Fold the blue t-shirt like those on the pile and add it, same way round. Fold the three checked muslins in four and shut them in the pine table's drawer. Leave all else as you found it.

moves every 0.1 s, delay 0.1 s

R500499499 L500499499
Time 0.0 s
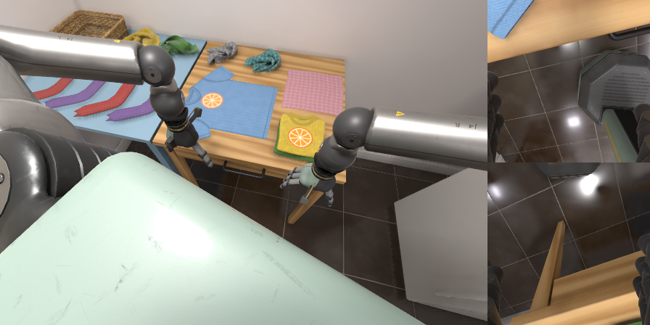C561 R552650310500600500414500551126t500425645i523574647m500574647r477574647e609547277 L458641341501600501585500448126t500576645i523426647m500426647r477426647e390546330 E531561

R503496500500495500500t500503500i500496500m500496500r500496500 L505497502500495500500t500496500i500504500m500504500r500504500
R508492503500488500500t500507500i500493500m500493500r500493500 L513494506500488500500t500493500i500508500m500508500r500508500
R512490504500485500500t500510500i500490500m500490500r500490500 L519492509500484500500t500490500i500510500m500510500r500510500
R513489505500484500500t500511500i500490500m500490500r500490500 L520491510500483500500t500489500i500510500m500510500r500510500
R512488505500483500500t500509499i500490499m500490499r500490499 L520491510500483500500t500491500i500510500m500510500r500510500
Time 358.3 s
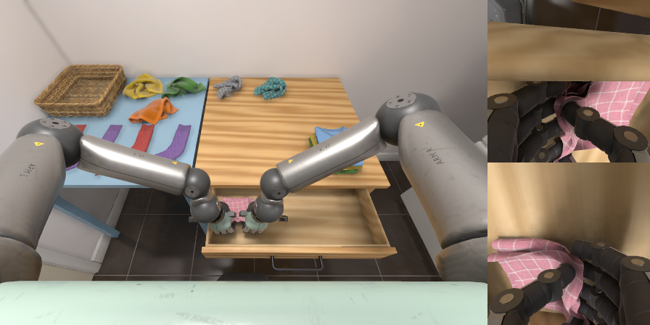C555 R508677315483597519497518402000t500497641i523511646m500515647r477510647e578564323 L487678315517597519497482598001t500502641i523489647m500484648r477491647e409573316 E500554

R500500496
hold
hold
hold
hold
R501500497496500500500t500485504i500503501m500498499r500504500 L499499498496501500500t500516505i500498500m500504499r500495500
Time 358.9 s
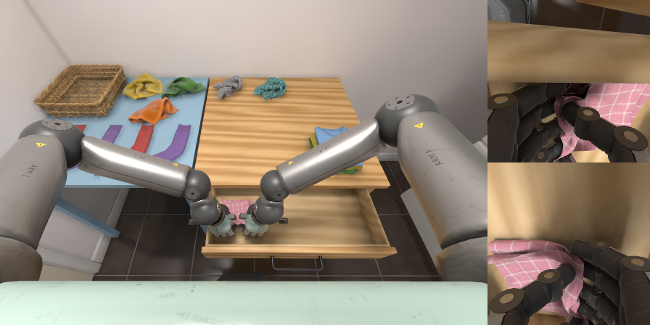C555 R508678313483597517497517401000t500497641i523511646m500515647r477510647e578565323 L487679313517597517497483598001t500502641i523489647m500484648r477491647e410574316 E500554

R501501496493499500500t500478505i500507501m500502499r500509500 L499500497493502500500t500522505i500494500m500500498r500491500
Rt500473504i500510501m500506499r500512500 Lt500528505i500491500m500496498r500486499
Rt500483502i500510500m500509500r500510500 Lt500518502i500490500m500491500r500489500
Rt500494500 Lt500507500r500494500
Lt500500499
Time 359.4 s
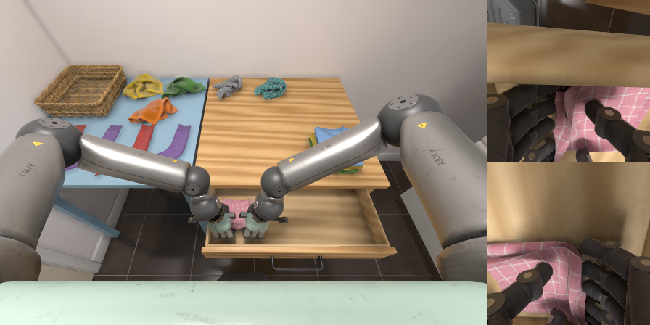C555 R508678312483598511498511401029t500474646i523521647m500520646r477521647e579565322 L487679312518598511499489599029t500527646i523480647m500480646r477478646e409573316 E500554

Rt500502499i500501500
hold
Lt500499500
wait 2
R500488499498500500500 L499488499498500501500
R501477498497500500500 L499476499497500501500
R501473499497500500500 L499472499497500500500
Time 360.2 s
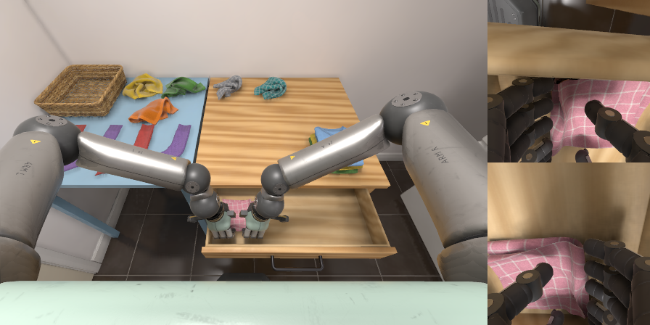C555 R508675312483598509498509400030t500475645i523523647m500523647r477523647e580563322 L487675312517598509499491600030t500525645i523477647m500477647r477477646e409572316 E500554

R502474500e505478502 L499474500
R502474503499500500500 L498473502499501501500
R502474504 L498473503
R503473504 L498474504
R504474504 L497474504e496481500
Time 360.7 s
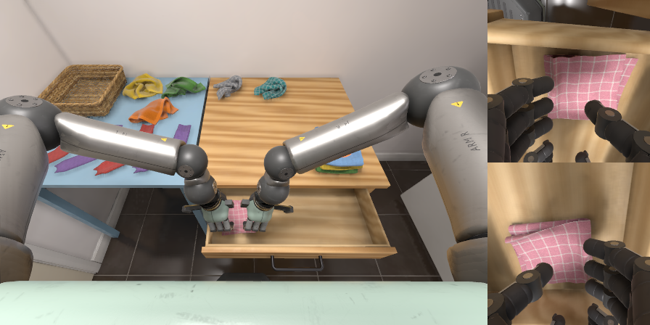C555 R509661313483598507498506400030t500475645i523523647m500523647r477523647e583552323 L486661314517598507499493600030t500525645i523477647m500477647r477477646e407562317 E500554

R505474505 L495474505e492480499
R507475506501500500500 L493475506e492481497
R509476507 L492476507501499500500e490482496
R511477507501500500500 L490477508e488483494
R511477508 L489477508501500500500
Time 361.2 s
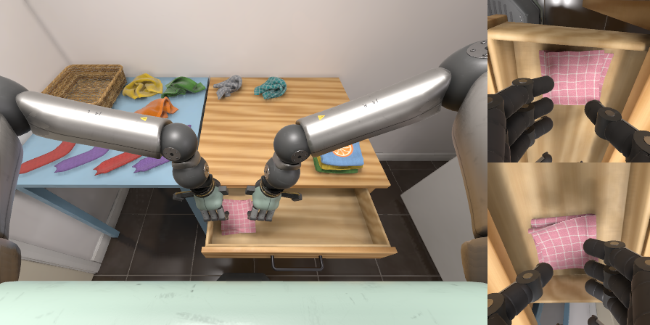C555 R513647317483598508498507400030t500475645i523523647m500523647r477523647e589541321 L482647317517598508499493600030t500525645i523477647m500477647r477477646e403551316 E500554

R511477508501500500500 L489477508502500500500
R511477509502500500500 L489477508
R511479508 L490479507501500500500
R507487504 L494487505
hold
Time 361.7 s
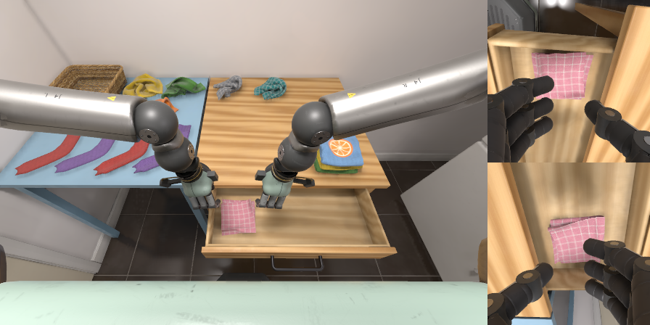C555 R519635322482598510498510400030t500475645i523523647m500523647r477523647e597533316 L476635322517598510499490600030t500525645i523477647m500477647r477477646e395543312 E500554

L500499500
hold
hold
B505499500
B514497500
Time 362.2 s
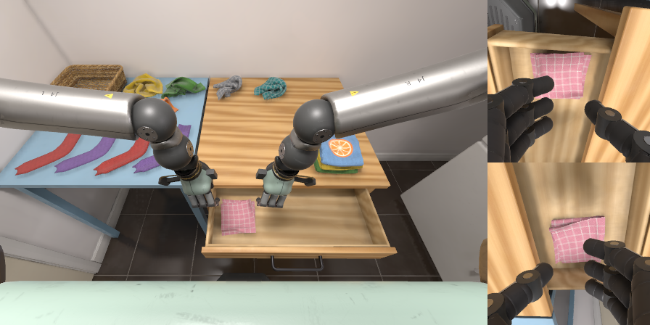C555 R519635322482598510498510400030t500475645i523523647m500523647r477523647e598532315 L476635322517598510499490600030t500525645i523477647m500477647r477477646e395543311 E500554

B524494500
R501501503 B533492500
B541490500
B546489500
B550488500
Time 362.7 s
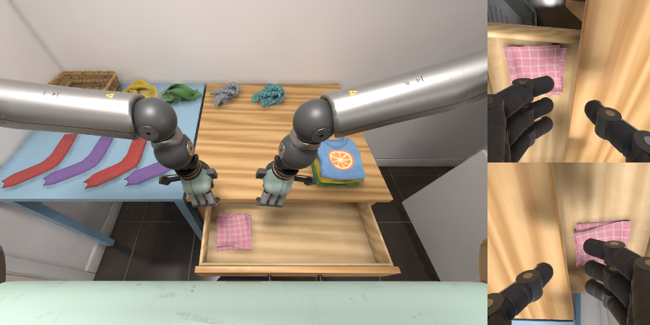C555 R519635323483598510498509400030t500475645i523523647m500523647r477523647e598533316 L476635323517598510499490600030t500525645i523477647m500477647r477477646e395543312 E500554

B551487500
B551487500
B549488500
L500499498 B545489500
B539491500
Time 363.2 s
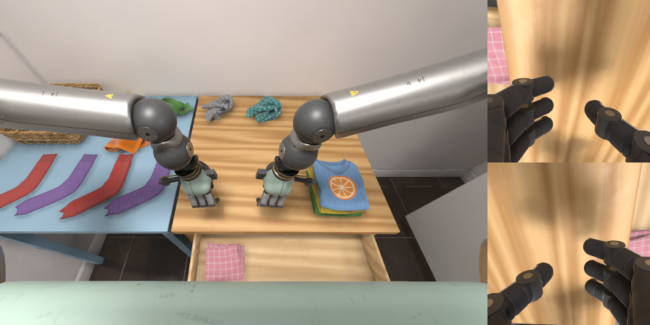C555 R519635322482598510498509400030t500475645i523523647m500523647r477523647e597532312 L476635322517598510499490600030t500525645i523477647m500477647r477477646e394543308 E500554

B532493500
B523495500
B514496500
hold
hold
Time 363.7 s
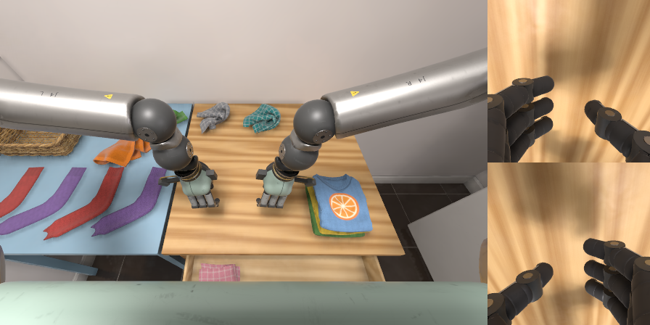C555 R519635321482598509498509400030t500475645i523523647m500523647r477523647e598532314 L476635321517598510499490600030t500525645i523477647m500477647r477477646e394542310 E500554

hold
hold
hold
hold
hold
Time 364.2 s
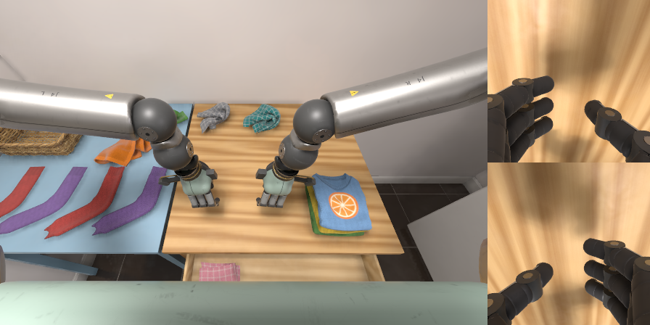C555 R519635322482598510498509400030t500475645i523523647m500523647r477523647e598532315 L476635322517598510499490600030t500525645i523477647m500477647r477477646e395543311 E500554

hold
R500497512500507499500t500499500i500501500m500501500r500501500
R500495527500515499500t500498500i500502500m500502500r500502500
R499494532500518499500
R499493532500518499500
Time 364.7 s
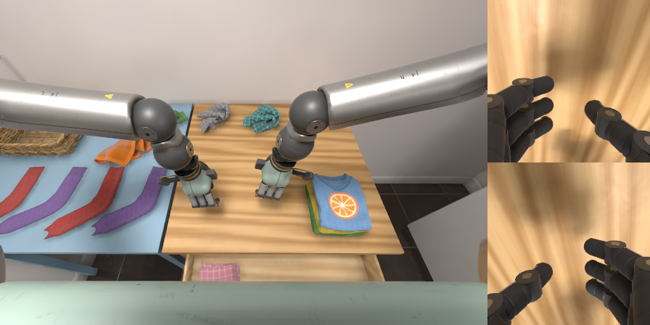C555 R519634330485598512483509402032t500474645i523524647m500524647r477524647e597532316 L476635322517598510499490600030t500525645i523477647m500477647r477477646e395543311 E500554

R500493531501517499500
R500494531501517499500e485497505
R500494531500517498500e485495505
R500493531500517498500
R499493531501518499500
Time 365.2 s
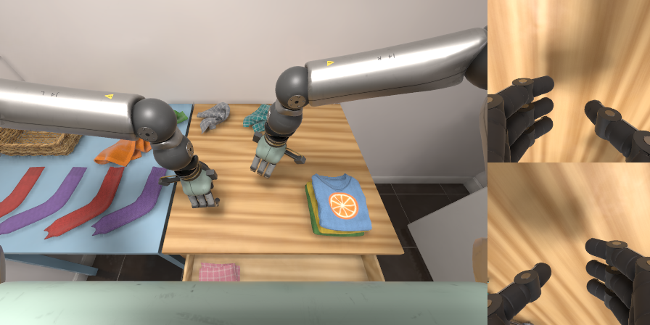C555 R519631348492599515453510413034t500473645i523525647m500525647r477525647e590530318 L476635322517598510499490600030t500525645i523477647m500477647r477477646e395543311 E500554

R500495531501518499500
R500500532501517501500
R500504532502517503500
R500507532502517504500
R500508532502516504500
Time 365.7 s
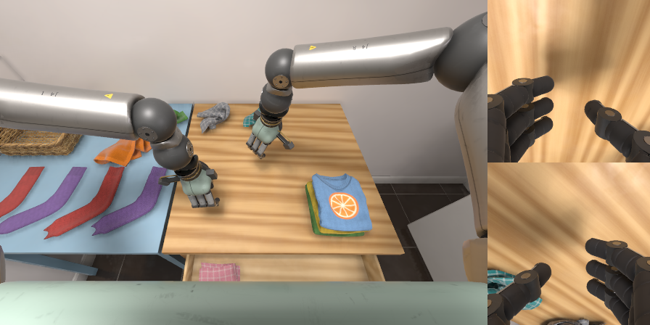C555 R519631366496598519426510433034t500473645i523525647m500525647r477525647e583533321 L476635322517598510499490600030t500525645i523477647m500477647r477477646e395543311 E500554

R501508532502517505500e488511505
R501508532503517505500
R500508531503516505500
R500508531502516505500
R500507532502517505500
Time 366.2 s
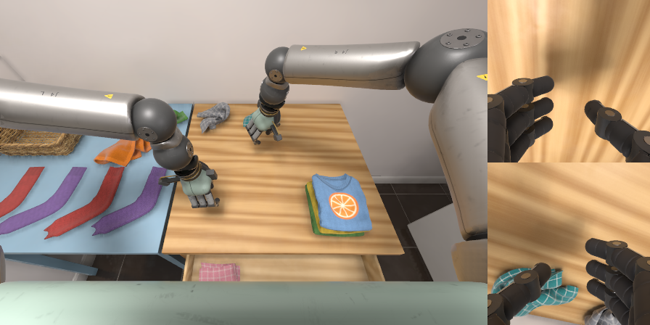C555 R519636385494597523408504460034t500473645i523525647m500525647r477525647e578539323 L476635322517598510499490600030t500525645i523477647m500477647r477477646e395543311 E500554

R500507532502517504500
R500508532502517504500
R500507529503515504500
R500504517502509503500
R500501504501503501500
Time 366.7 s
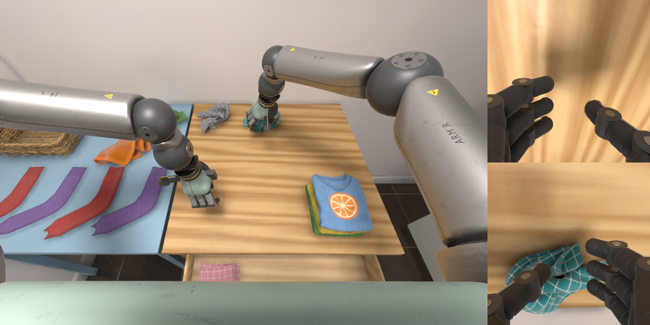C555 R519640402494596528401497489034t500473645i523525647m500525647r477525647e567548325 L476635322517598510499490600030t500525645i523477647m500477647r477477646e395543311 E500554

R501498499501501500500
hold
L500499501500500499500t500501500i500498500m500498500r500498500
L499497508500498494500t500505500i500495500m500495500r500494500
L497494516500497489500t500507500i500493500m500493500r500493500
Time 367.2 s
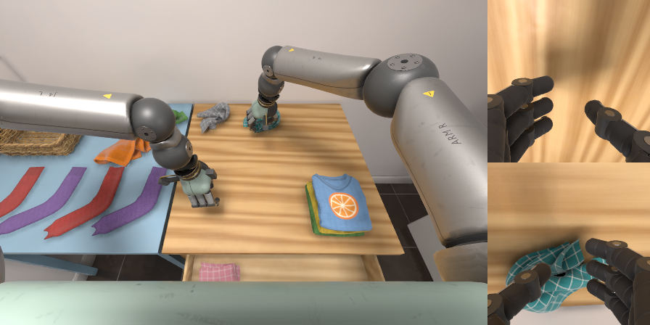C555 R518640402494596529400496491034t500473645i523525647m500525647r477525647e566549325 L476635323519598510498490600031t500525645i523476647m500476647r477477646e394543311 E500554

L496492520500496486500i500495500
L496491520500496486500
L496491520501496486500
L497491520501496486500
L497492520500497486500
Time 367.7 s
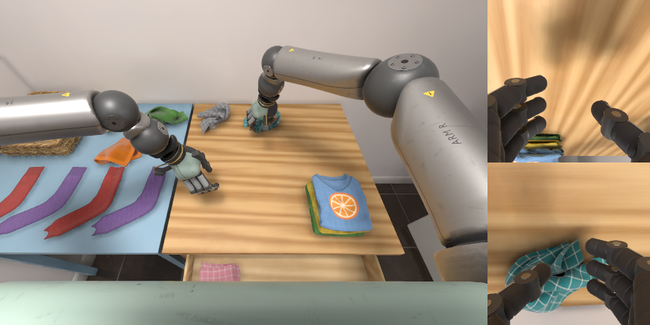C555 R518640402494596529400497491034t500473645i523525647m500525647r477525647e566549325 L474631334542590513488492599044t500532645i523470647m500470647r477470647e379548298 E500554

L497493520500497486500
L496493520501496486500
L496492520501496486500
L497491520500496486500
L497492520500496486500
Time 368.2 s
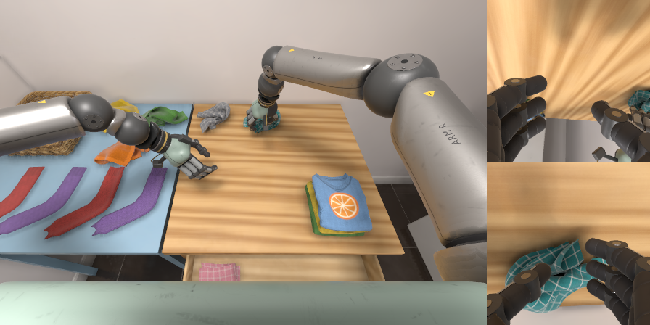C555 R518640402494596529400497491034t500473645i523525647m500525647r477525647e566549325 L472626346563576516480496598044t500532645i523470647m500470647r477470647e371553288 E500554

L498492520501496486500e496506493
L497493518501496488500
L498495510500498493500
L500498503500499497500
hold
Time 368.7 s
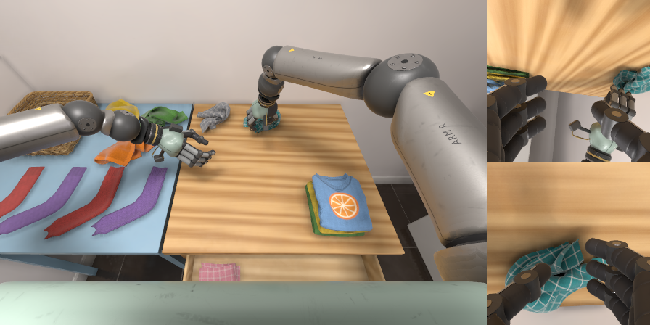C555 R519640402494596529400497491034t500473645i523525647m500525647r477525647e566549325 L471623355576562520474500597044t500532645i523470647m500470647r477470647e369556284 E500554

hold
hold
hold
L502499498
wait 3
Rt500494500i500506501m500498501r500506501
hold
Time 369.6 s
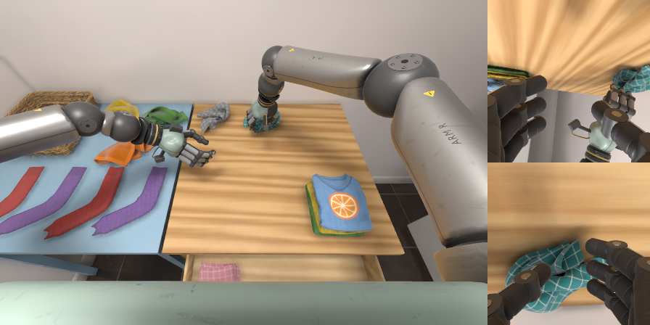C555 R518640402494596529400497491034t500473645i523525647m500525647r477525647e566549325 L471623355576562521474500597044t500532645i523470647m500470647r477470647e369556284 E500554

Ri500506501m500498501r500506501
Ri500506501m500498501r500506501
Ri500506501m500498501r500506501
Ri500506500m500497500r500506500
Ri500506500m500496500r500506500
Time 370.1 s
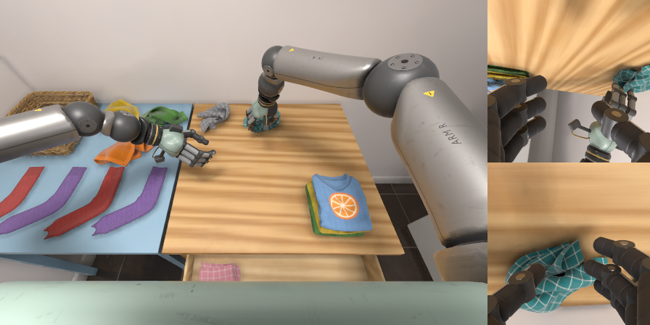C555 R518640402494596529400497491037t500468645i523533648m500522648r477534648e566549325 L471623355576562520474500597044t500532645i523470647m500470647r477470647e369556284 E500554

Ri500506500m500496499r500506500
Ri500506500m500496500r500506500
Ri500506500m500496499r500506500
Ri500506500m500496500r500506500
Ri500506500m500496499r500506500
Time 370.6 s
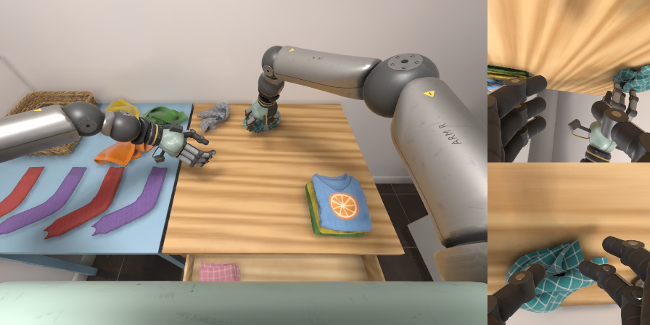C555 R518640402494596529400497491032t500468645i523542648m500517648r477542648e566549325 L471623355576562520474500597044t500532645i523470647m500470647r477470647e369556284 E500554

Ri500506500m500496500r500506500
Ri500506499m500496499r500506499
Ri500506499m500496499r500506499
Ri500506499r500506499
Ri500506499r500506499
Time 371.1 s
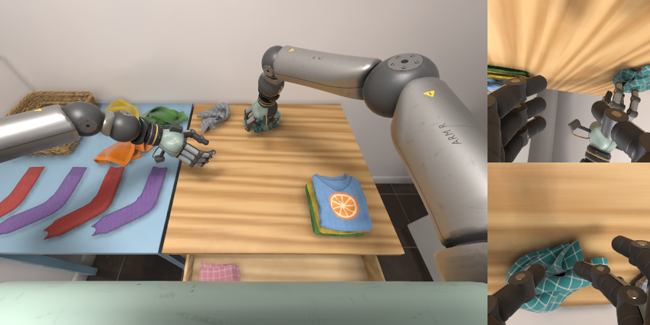C555 R518640402494596529400497491027t500468645i523550648m500512647r477550648e566549325 L471623355576562520474500597044t500532645i523470647m500470647r477470647e369556284 E500554

Ri500506499r500506499
Ri500506499r500506499
Ri500506499r500506499
R501500499500503500500i500506499r500506499
R501502501501509500500i500506499r500506499
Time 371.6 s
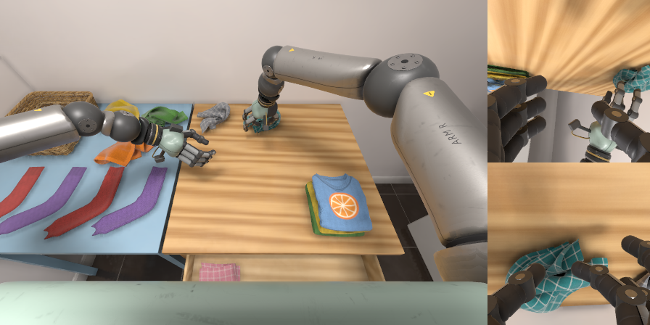C555 R518640402494596529400497491025t500468645i523559647m500510647r477559647e566549325 L471623355576562520474500597044t500532645i523470647m500470647r477470647e369556284 E500554

R500504502502513500500i500506498r500506498
R499504502502514500500i500506498r500506498
R499504502501515500500i500504499
R500503502501515500500
R499503502502514501500i500502500r500501500
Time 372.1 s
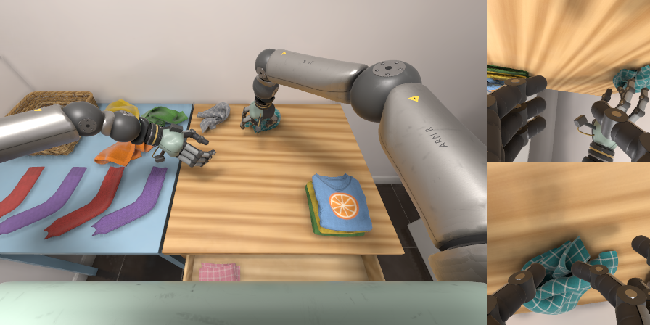C555 R518642404501595531401497514025t500468645i523567644m500510646r477567644e561552326 L471623355576562520474500597044t500532645i523470647m500470647r477470647e369556284 E500554

R500503502502514500500
R500504502502515500500i500502500r500501500
R499504503502515500500
R499504502501514500500i500502500r500501500
R499503502501514500500i500502500
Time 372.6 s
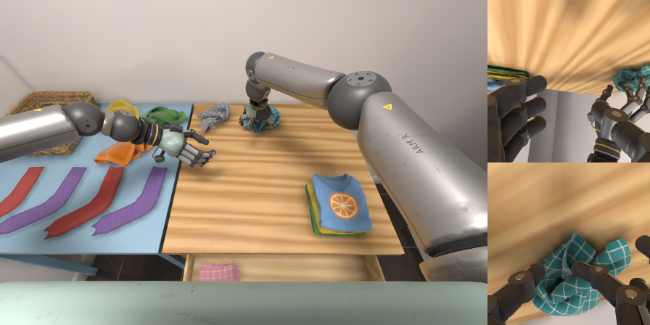C555 R518645407510594532409495541025t500468645i523570644m500510646r477569644e551556325 L471623355576562520474500597044t500532645i523470647m500470647r477470647e369556284 E500554

R500503502502513500500r500501500
R501503501502511500500i500502500r500501500
R502504499501510500500i500502500e461512487
R501501499501507500500r500501500e466511487
R499495500i500502499r500501500
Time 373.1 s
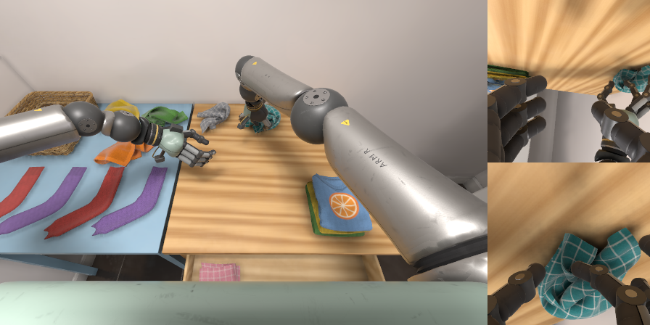C555 R517648408517594531421494561025t500468645i523573644m500510646r477570644e534562320 L471623355576562520474500597044t500532645i523470647m500470647r477470647e369556284 E500554

Ri500503499r500501500 L501499499
R503499496500501500500r500501500
Rr500501500
Rr500501500
Ri500501500r500501500
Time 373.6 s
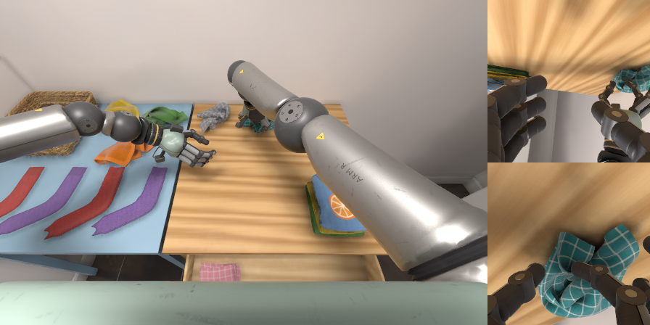C555 R517647409518593531423494563025t500467645i523576643m500510646r477572644e528564318 L471623355576562520474500597044t500532645i523470647m500470647r477470647e369556284 E500554

Rr500501500
R503499496i500501500r500501500
R503503496i500502500r500501500
R503508497r500501500
R503510497i500502499r500501500
R503509496i500503499r500502500
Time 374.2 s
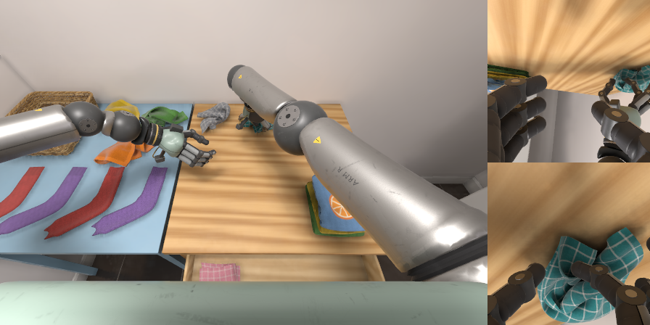C555 R517650409518593531423494563025t500467645i523580643m500510646r477575644e528565318 L471623355576562521474500597044t500532645i523470647m500470647r477470647e369556284 E500554

R503509497
R503509497r500502500
R502505496i500502499r500502499
R502501496i500502499r500503499
Ri500502499
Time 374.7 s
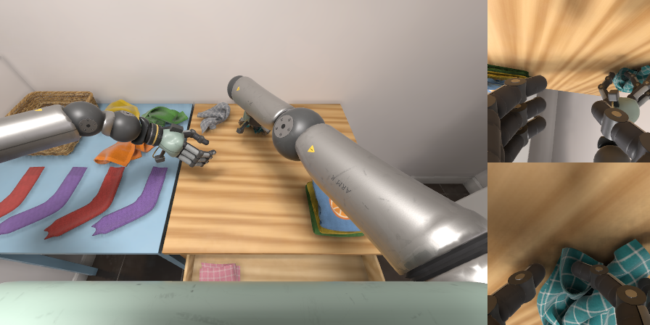C555 R517654409518593531423494563025t500467645i523583642m500510646r477577643e528568317 L471623355576562520474500597044t500532645i523470647m500470647r477470647e369556284 E500554

hold
R502498497i500502499r500502499
hold
Rt500504501
Rt500508499r500501500
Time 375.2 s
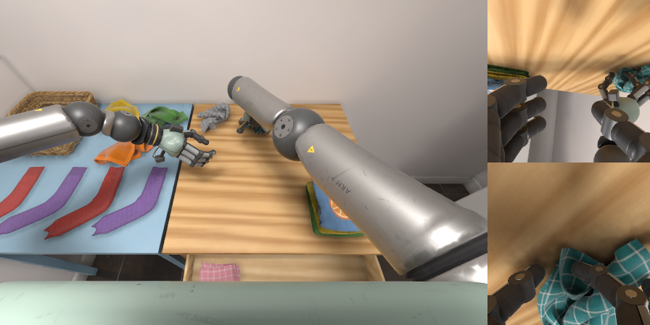C555 R518654409518593531423494564025t500468645i523585641m500510646r477580642e528568317 L471623355576562520474500597044t500532645i523470647m500470647r477470647e369556284 E500554

Rt500508499i500501500
Rt500508499
Rt500507499i500501500r500501500
Rt500507499i500502499
Rt500507499i500502499r500502500
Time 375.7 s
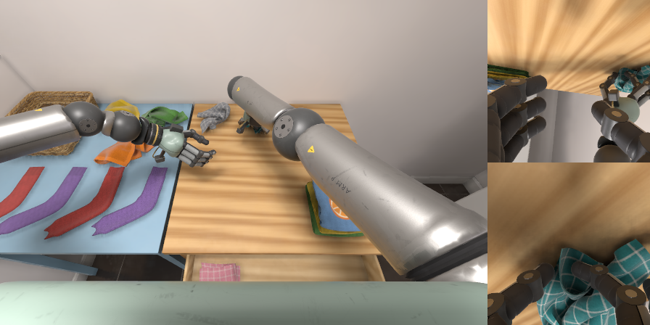C555 R518654409518593531423494563016t500477644i523587640m500510646r477582642e528568317 L471623355576562520474500597044t500532645i523470647m500470647r477470647e369556284 E500554

Rt500507499i500502499r500502499
Rt500506499i500502499r500503499
Rt500506498r500503498
Rt500506499
Rt500506499r500502499
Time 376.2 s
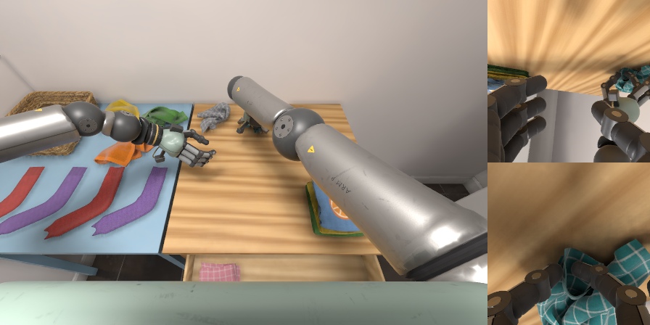C555 R518654409518593531423494563006t500486642i523590639m500510646r477586641e528568317 L471623355576562520474500597044t500532645i523470647m500470647r477470647e369556284 E500554

Rt500506499r500501500
Rt500506498
Rt500506498r500501500
Rt500506498r500502499
Rt500506498
Rt500506498
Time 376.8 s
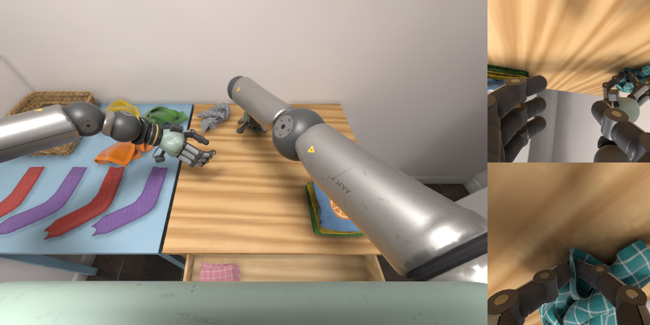C555 R518654409518593531423494563000t500495641i523590639m500512647r477589639e528568317 L471623355576562520474500597044t500532645i523470647m500470647r477470647e369556284 E500554

Rt500506498
Rt500506498
Rt500506498
hold
Rt500505498
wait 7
R502493494e507491505
R503487493e516481510
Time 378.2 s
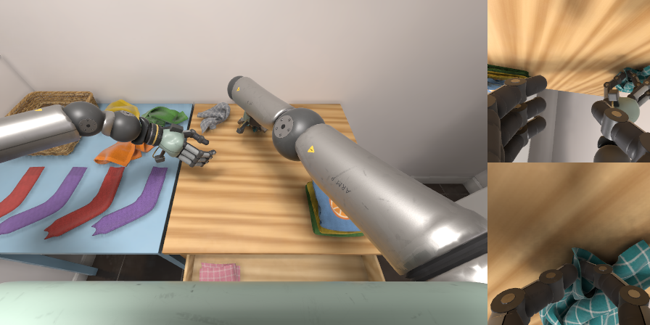C555 R518654409518593531423494563000t500499640i523590639m500514648r477589639e528568317 L471623355576562520474500597044t500532645i523470647m500470647r477470647e369556284 E500554

R503482493e521479511
R502483492500499500500e521482509
R502484491499497500500e521483507
R503485491498494500500e520484505
R503484491498493501500e520485505 Le502497503
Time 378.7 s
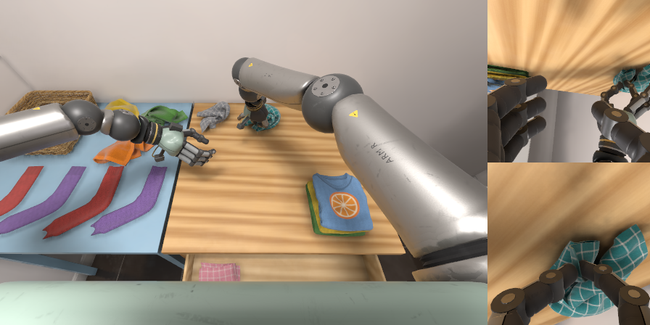C555 R518645406517593531421494561000t500500640i523590639m500515648r477589639e540555323 L471622355576562520474500597044t500532645i523470647m500470647r477470647e369555284 E500554

R503485490498494501500
R503486491499494500500
R502487491498493500500
R502485492498493500500
R503485492498493500500
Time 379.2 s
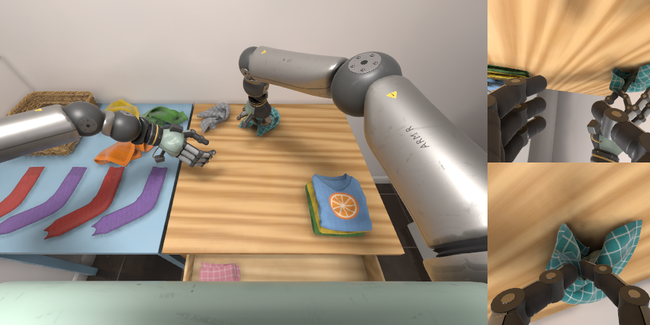C555 R518638402513594530414496550000t500500640i523590639m500515648r477589639e552548325 L471623355576562520474500597044t500532645i523470647m500470647r477470647e369556284 E500554

R503486492498494500500
R502487492498494500500
R502492494499496500500
hold
R501499499
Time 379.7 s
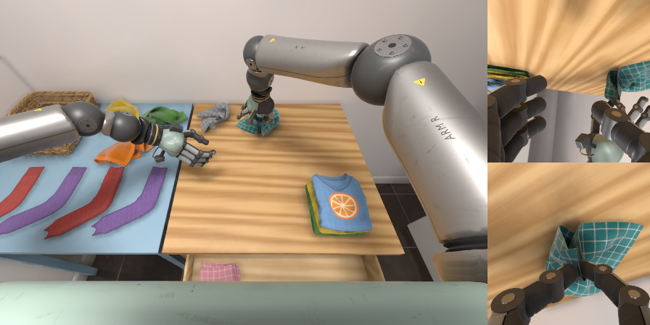C555 R519632399510595529409497541000t500500640i523590639m500515648r477589639e558542325 L471623355576562520474500597044t500532645i523470647m500470647r477470647e369556284 E500554

hold
hold
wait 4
R502489495499495500500
R502478491498490500500
R502473490498488500500
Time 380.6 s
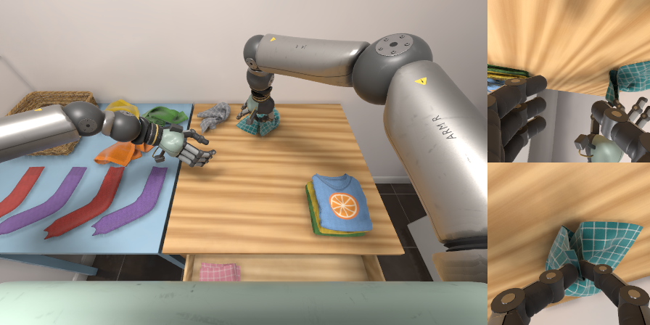C555 R519631399510595529408498538000t500500640i523590639m500515648r477589639e559541325 L471623355576562520474500597044t500532645i523470647m500470647r477470647e369556284 E500554

R502473490497487499500
R502474490497488499500
R502475490497488499500
R502475491497488499500e505482495
R502474491497488500500
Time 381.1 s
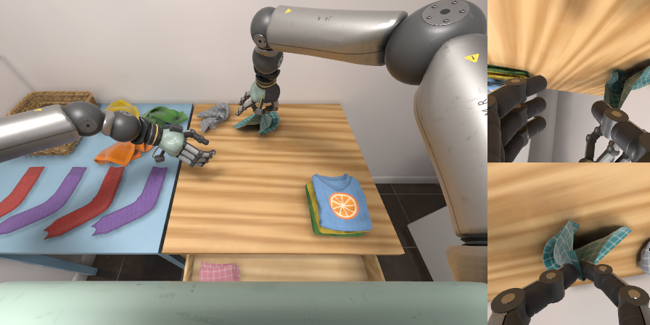C555 R520617394505597526401500516000t500500640i523590639m500515648r477589639e566531323 L471623355576562520474500597044t500532645i523470647m500470647r477470647e369556284 E500554

R502474490497488500500
R502475490497488499500
R502477490498488499500
R501478489499488499500e501482494
R502480488499488498500e499478492
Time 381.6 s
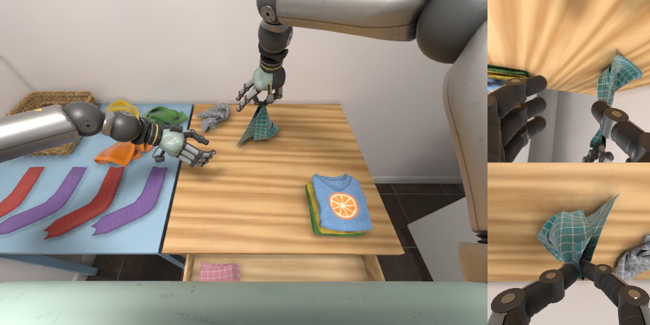C555 R520604389500598522400502492000t500500640i523590639m500515648r477589639e570521320 L471623355576562520474500597044t500532645i523470647m500470647r477470647e369556284 E500554

R502481488499488498500e499481492
R502482488499488498500
R503483488499488498500
R503482488499488498500
R503482488499488498500
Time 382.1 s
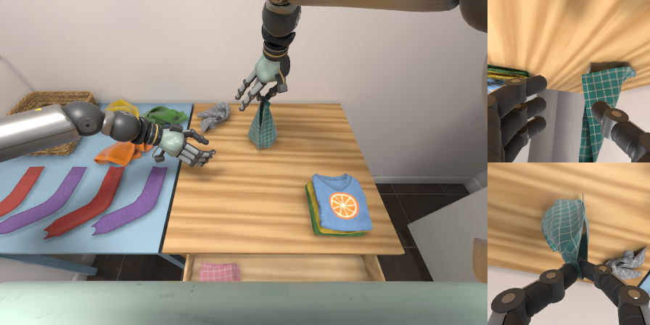C555 R520593383499598520405506469000t500500640i523590639m500515648r477589639e572511316 L471623355576562520474500597044t500532645i523470647m500470647r477470647e369556284 E500554

R502482489499488497500
R502483488499488497500
R502482488500488498500
R502482488499488498500e500484490
R503482488499488498500e496480488
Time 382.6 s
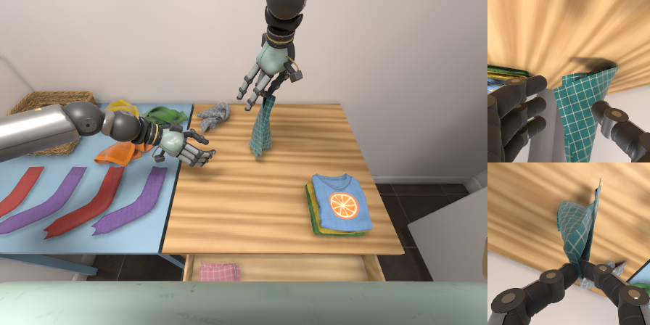C555 R521584377500598519415510448000t500500640i523590639m500515648r477589639e574504311 L471623355576562520474500597044t500532645i523470647m500470647r477470647e369556284 E500554

R502483489500489498500e497483489
R502490492500493499500
hold
hold
hold
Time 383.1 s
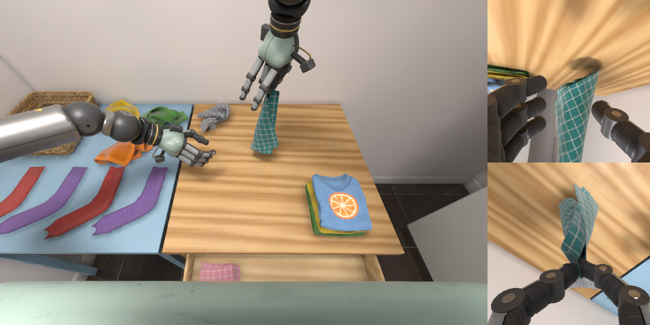C555 R522578373500598518425512435000t500500640i523590639m500515648r477589639e575497307 L471623355576562521474500597044t500532645i523470647m500470647r477470647e369556284 E500554

R501493494500495499500
R501487489500490498500
R502487488500488499500
R502492488500487500500
R502493489500487500500
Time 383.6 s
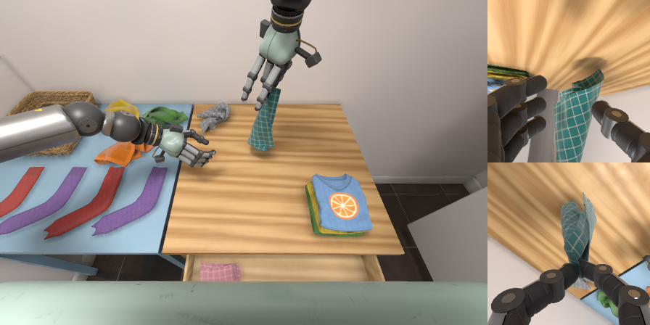C555 R522575371500598518431513428000t500500640i523590639m500515648r477589639e576494304 L471623355576562520474500597044t500532645i523470647m500470647r477470647e369556284 E500554

R502494489500488500500
R501494489500488501500
R501493488501488501500
R501492488501487500500
R501493489500487500500
